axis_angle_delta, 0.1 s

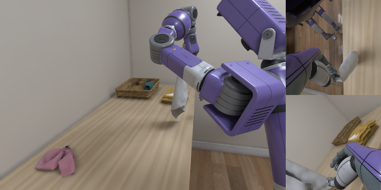R 550 -107 965, 9 99 -14, 100 -9 0, 27, tips 15 26 124, 21 68 126, 4 68 125, -13 68 121. L 538 42 1203, 66 -18 -73, 75 9 66, 0, tips 11 -45 123, 22 -46 124, 4 -52 127, -13 -47 122. Base. Camera -318 634 1333, 88 -36 -30, -38 -92 -3

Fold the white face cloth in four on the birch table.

right position: 0.0 0.0 0.0; gripper: 2.7; thumb: 0.0 -0.1 0.0; index: 0.0 0.0 0.0; middle: 0.0 0.0 0.0
left position: 0.0 -0.2 0.0; rotation: 0.65 -0.25 -0.72 8.7; thumb: 0.7 -1.8 -0.8; index: -0.3 1.2 -0.5; middle: 0.0 0.9 -0.5
